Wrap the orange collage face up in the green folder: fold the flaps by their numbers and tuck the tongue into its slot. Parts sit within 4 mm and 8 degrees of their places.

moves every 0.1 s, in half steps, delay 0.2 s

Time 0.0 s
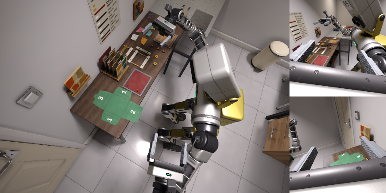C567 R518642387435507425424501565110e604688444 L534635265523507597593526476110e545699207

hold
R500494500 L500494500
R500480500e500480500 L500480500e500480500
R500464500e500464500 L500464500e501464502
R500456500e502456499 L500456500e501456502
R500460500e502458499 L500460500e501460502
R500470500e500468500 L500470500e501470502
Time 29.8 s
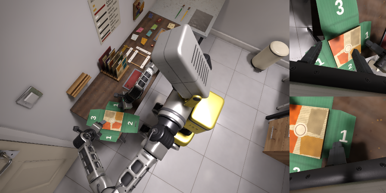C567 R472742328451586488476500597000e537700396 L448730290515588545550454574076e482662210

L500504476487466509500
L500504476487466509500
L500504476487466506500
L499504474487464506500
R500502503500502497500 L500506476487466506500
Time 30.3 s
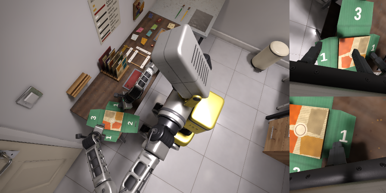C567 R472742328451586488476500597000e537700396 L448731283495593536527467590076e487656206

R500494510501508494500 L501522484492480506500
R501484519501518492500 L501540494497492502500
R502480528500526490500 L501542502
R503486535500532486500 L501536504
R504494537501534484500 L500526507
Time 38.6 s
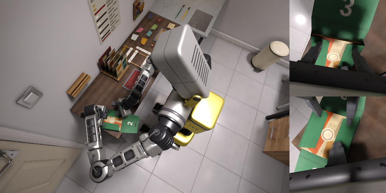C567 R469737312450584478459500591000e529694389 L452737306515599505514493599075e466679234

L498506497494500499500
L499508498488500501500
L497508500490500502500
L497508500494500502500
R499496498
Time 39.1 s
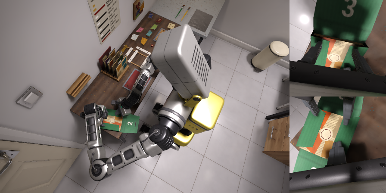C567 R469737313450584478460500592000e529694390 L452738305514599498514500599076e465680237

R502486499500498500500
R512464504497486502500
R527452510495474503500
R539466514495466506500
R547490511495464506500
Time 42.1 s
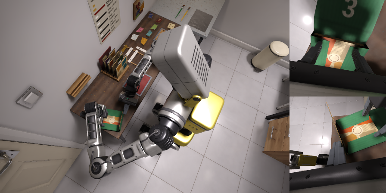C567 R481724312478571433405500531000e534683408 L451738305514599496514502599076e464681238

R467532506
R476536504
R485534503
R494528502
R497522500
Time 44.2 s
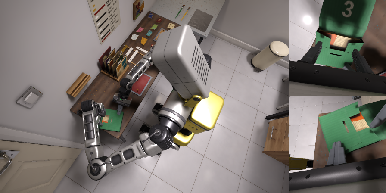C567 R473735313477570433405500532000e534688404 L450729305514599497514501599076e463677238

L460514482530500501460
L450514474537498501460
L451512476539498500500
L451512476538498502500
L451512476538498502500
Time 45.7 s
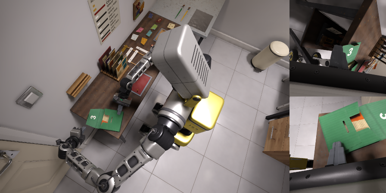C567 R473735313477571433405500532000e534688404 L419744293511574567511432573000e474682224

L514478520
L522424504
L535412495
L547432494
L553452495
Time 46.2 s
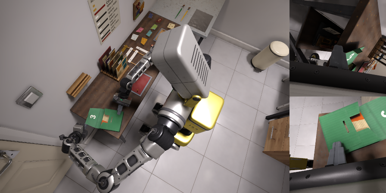C567 R473735313477570433405499532000e534688404 L423738298510574566512433573000e475677220

L558460499
L564462504
L563464507
L558484506
L551506503
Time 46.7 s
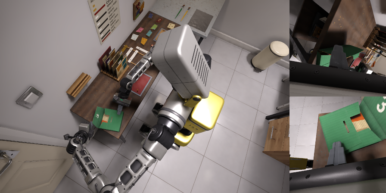C567 R473735313477570433405499532000e534688404 L438726297510574566512433573000e482665210

L540522498
L529528496
L520532498
L513528498
L506518498
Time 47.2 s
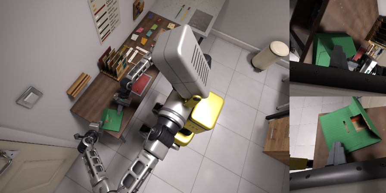C567 R473735313477570433405499532000e534688404 L449729297510574567511433573000e484661208

hold
hold
hold
L500504500498502501500
L500506500498504501500
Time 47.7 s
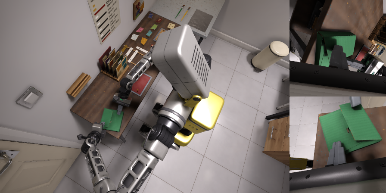C567 R473735313477570433405499532000e534688404 L450731297511574567512433573000e484661208

L497506500
L494504502
L493504500
L494502502
L496502501
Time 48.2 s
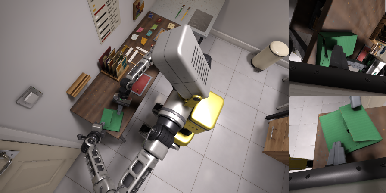C567 R473735313477570433405499532000e534688404 L450732297511574566513433573000e484663209

hold
hold
L500504500
L500506500
L500508500
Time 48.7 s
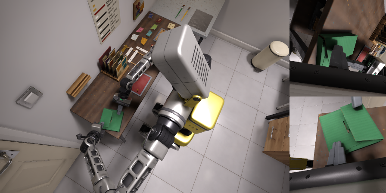C567 R473735313477570433405499532000e534688404 L449733297511574566513433573000e483663209

L500506500
L503506500
L503506500
L500506500
L500506500
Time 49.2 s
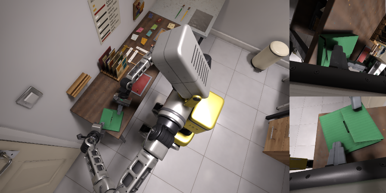C567 R473735313477570433405499532000e534688404 L450734297511574566513433573000e483663209

hold
L500502500
L499486498
L499472496
L499476496
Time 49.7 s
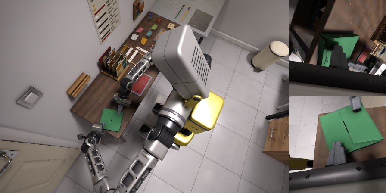C567 R473735313477570433405499532000e534688404 L450734297511574566513433573000e483663209

hold
hold
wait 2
R502492503
R502478506
R499476506
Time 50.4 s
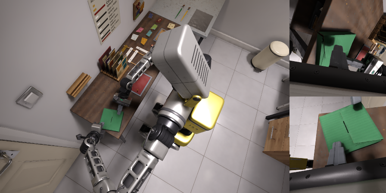C567 R473735313477570433405500532000e534688404 L450730297511574566513433573000e484661208

hold
hold
hold
R504478509500500500540 L499476491500500500540
R507456517500500500540 L496452483500500500540
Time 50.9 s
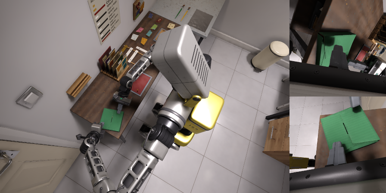C567 R473732314477571433405500532000e534686405 L450730297511574566513433573000e484661208

R508444521500500500540 L495442479500500500540
R508444521500500500520 L497444478502500499533
R506444523 L497444478
R508444521 L497444478
R508446521 L497444478
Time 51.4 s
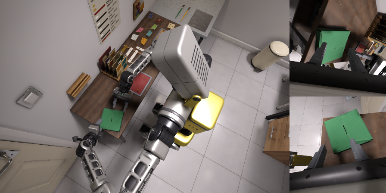C567 R475720319477571433405499533060e535680411 L449718292511574566513433573060e489651205

R507450520 L496448481
R504468512 L498468490
L499490496
R500500500
L500500500
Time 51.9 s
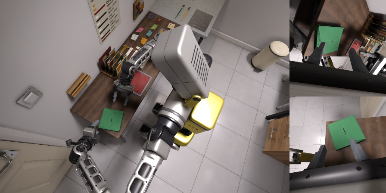C567 R477708323477571433405500532060e537675414 L448706288511574566513433573060e492646204

hold
hold
hold
hold
hold
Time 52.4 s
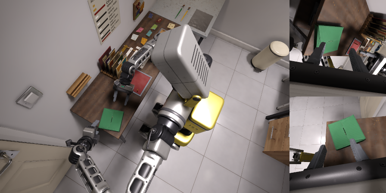C567 R477708323477571433405500532060e537675414 L448706288512574566513433573060e492645204

hold
hold
hold
hold
hold
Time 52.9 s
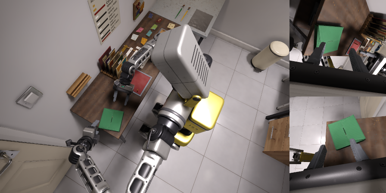C567 R477708323477571433405500532060e537675414 L448706288512574566513433573060e492645204

done
